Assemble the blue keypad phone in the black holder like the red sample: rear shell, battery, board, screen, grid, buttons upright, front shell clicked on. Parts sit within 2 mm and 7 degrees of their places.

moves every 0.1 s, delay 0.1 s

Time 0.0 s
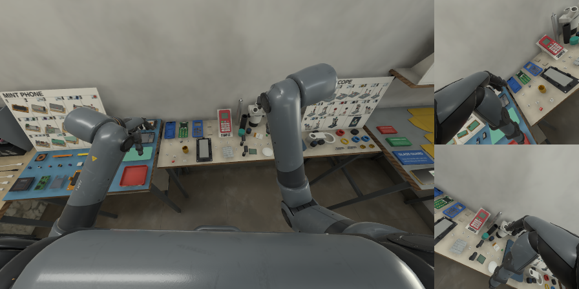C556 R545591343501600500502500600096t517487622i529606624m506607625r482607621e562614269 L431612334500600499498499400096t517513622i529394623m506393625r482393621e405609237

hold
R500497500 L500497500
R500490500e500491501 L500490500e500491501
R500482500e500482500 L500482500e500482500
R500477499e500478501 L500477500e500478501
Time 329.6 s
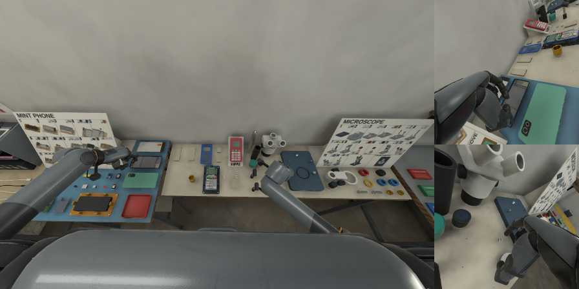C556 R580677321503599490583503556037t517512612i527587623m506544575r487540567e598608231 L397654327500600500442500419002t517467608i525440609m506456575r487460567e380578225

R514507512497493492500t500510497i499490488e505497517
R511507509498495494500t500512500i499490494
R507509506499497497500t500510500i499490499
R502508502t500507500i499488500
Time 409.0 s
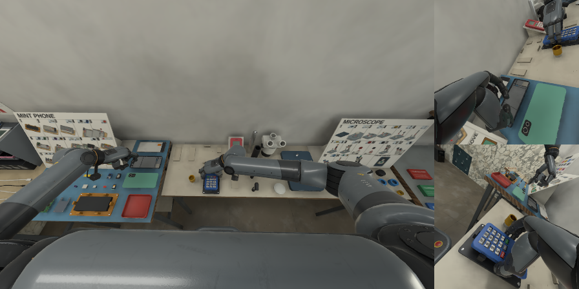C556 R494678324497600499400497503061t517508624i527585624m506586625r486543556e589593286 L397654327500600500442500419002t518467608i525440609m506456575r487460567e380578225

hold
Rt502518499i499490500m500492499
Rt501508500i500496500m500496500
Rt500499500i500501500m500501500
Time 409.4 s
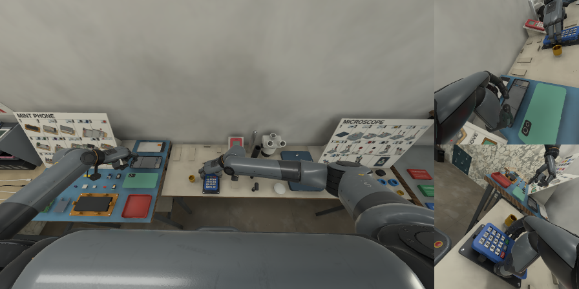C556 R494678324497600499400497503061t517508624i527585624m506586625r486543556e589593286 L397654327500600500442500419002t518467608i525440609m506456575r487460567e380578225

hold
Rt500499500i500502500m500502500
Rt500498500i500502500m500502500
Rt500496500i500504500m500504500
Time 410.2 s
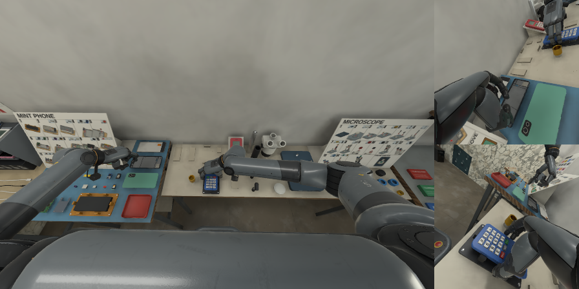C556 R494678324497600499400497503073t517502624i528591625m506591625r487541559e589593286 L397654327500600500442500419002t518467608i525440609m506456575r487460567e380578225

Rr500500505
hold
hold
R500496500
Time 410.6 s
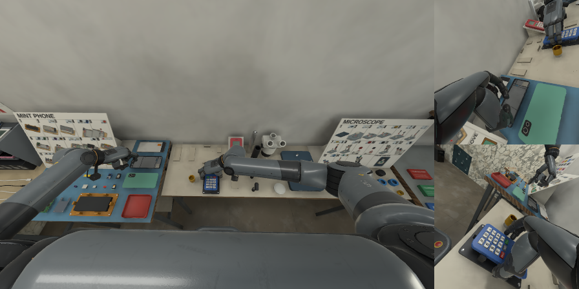C556 R494678324497600499400497503074t517502624i528591625m506592625r487540566e589593286 L397654327500600500442500419002t518467608i525440609m506456575r487460567e380578225

R500492500
R501487500
R501485500
R500490500
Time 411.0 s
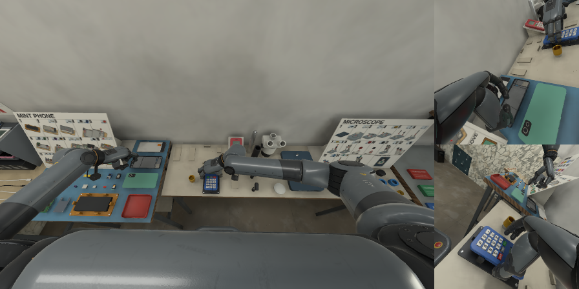C556 R494675324497600499400497503074t517502624i528591625m506592625r487540566e590592286 L397654327500600500442500419002t518467608i525440609m506456575r487460567e380578225

hold
hold
R499500504t500502500i500496500m500497500
R499499507t500505500i499494500m500495500
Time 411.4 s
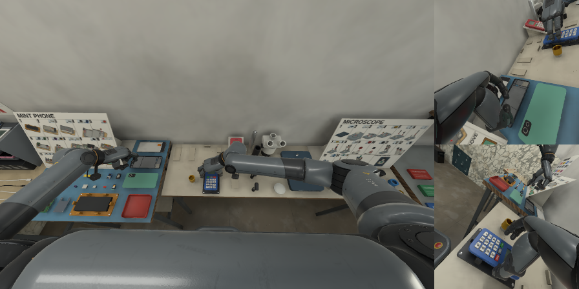C556 R494673324497600499400497503074t517502624i528591625m506592625r487540566e591591286 L397654327500600500442500419002t518467608i525440609m506456575r487460567e380578225

R499499505
R500500502t500504500i499494500m500495500
Rt500504500i499494500m500495500
Rt500504500m500495500
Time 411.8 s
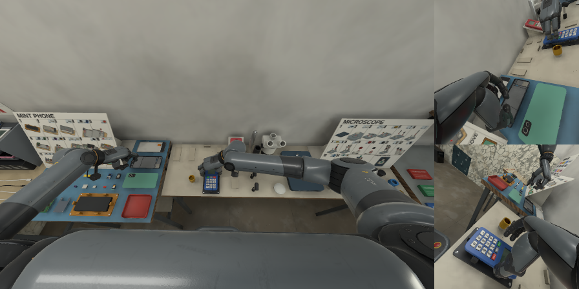C556 R493672326497600499400497503064t517506624i527585625m506587625r487540566e590591287 L397654327500600500442500419002t518467608i525440609m506456575r487460567e380578225

Rt500504500i500495500m500495500
Rt500504500i500495500m500495500
Rt500504500i500495500m500495500
Rt500504500i500495500m500495500
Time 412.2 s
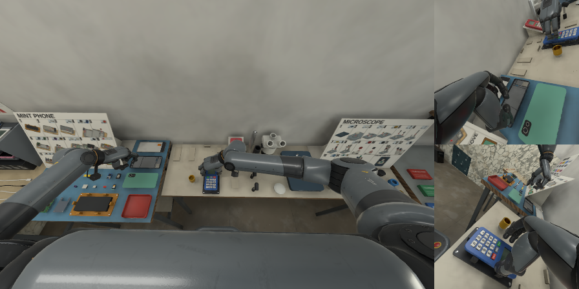C556 R493672326497600499400497503054t517510624i527580625m506581625r487540566e590591287 L397654327500600500442500419002t518467608i525440609m506456575r487460567e380578225

Rt500504500i500495500m500494500
Rt500504500i500495500m500494500
Rt500504500i500495500m500494500
Rt500505500i500495500m500494500
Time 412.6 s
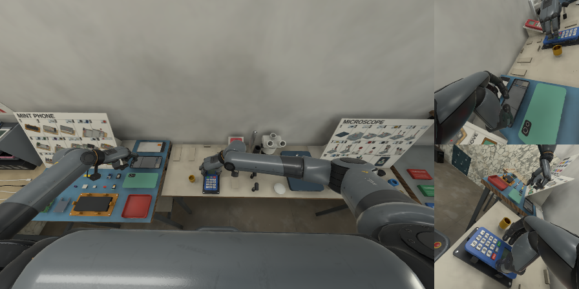C556 R494672326497600499400497503042t517515624i526573625m506574625r487540566e590591287 L397654327500600500442500419002t518467608i525440609m506456575r487460567e380578225

Rt500505500i500495500m500494500
Rt500505500i500496500m500494500
Rt500505500i500495500m500494500
R500502500t500505500i500495500m500494500
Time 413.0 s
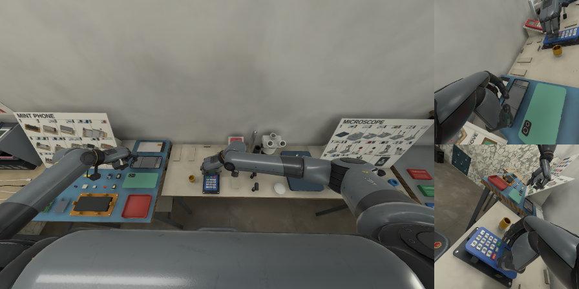C556 R494672326497600499400497503030t517520624i525567625m506566625r487540566e590591287 L397654327500600500442500419002t518467608i525440609m506456575r487460567e380578225

R500504500t500505500i500495500m500494500
R500505499t500505500i500495500m500494500
R500505499t500505500i500495500m500494500
R500505500t500505500i500495500m500494500
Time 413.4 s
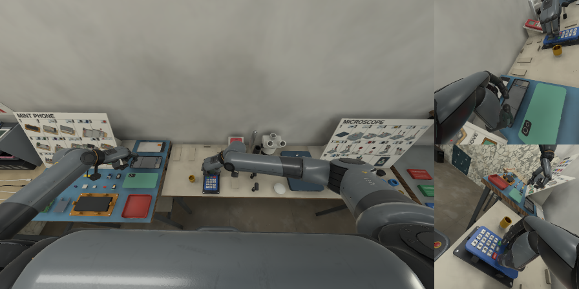C556 R493674326497600499400497503018t517526624i525561625m506559625r487540566e589592287 L397654327500600500442500419002t518467608i525440609m506456575r487460567e380578225

R500505500t500506500i500495500m500494500
R500500500t500506500i500495500
Rt500507500i500495500
Rt500507500i500496500
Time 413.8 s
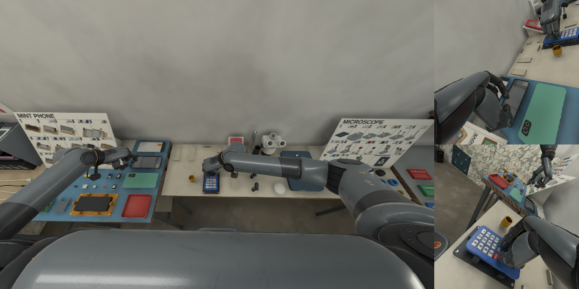C556 R493675326497600499400497503006t517531624i524556625m506552625r487540566e589592287 L397654327500600500442500419002t518467608i525440609m506456575r487460567e380578225

Rt500506500
Rt500507500
Rt500504499i500498499m500498499
Rt500506498i500497499m500497498r500500498
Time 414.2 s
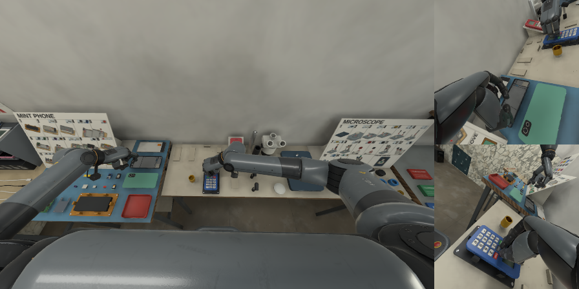C556 R493675326497600499400497503000t517538624i524552625m506552625r487540566e589592287 L397654327500600500442500419002t518467608i525440609m506456575r487460567e380578225

Rt501511496i500495498m500495497
R500502500t504528487i499486494m500488493r500500497
R501504500t506536480i498481490m500484490r500500497
R501506500r500500497
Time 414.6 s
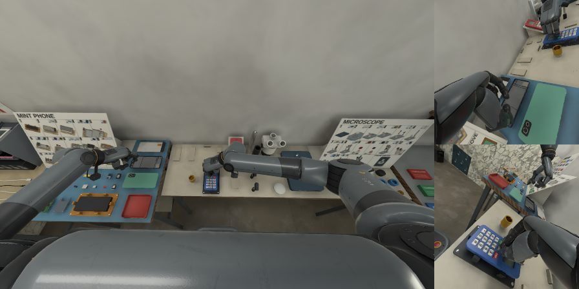C556 R493675326497600499400497503000t516543623i524551624m506548623r487540564e589592287 L397654327500600500442500419002t518467608i525440609m506456575r487460567e380578225

R500506499r500500497
Rr500500497
hold
Rr500501497
